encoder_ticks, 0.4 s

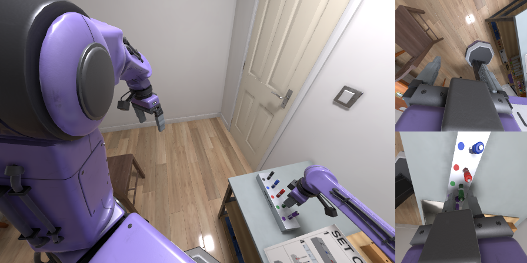R joints 66 45 102 94 -75 -104 17, 526 -202 126, 0 0 -100, 90 -44 0, 32. L joints 170 -14 -38 113 42 -81 -21, 382 411 422, 0 0 -100, 0 -100 0, 94. Torso joints 795. Base. Camera 122 42 757, 63 37 -68, 51 -86 0
2799,2556,3213,3113,1199,863,2238,32,3979,1890,1613,3333,2523,1126,1811,94,795,0,0,2048

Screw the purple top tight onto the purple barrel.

2847,2544,3244,3124,1285,761,2087,32,3977,1891,1614,3334,2522,1130,1808,94,797,0,0,2048
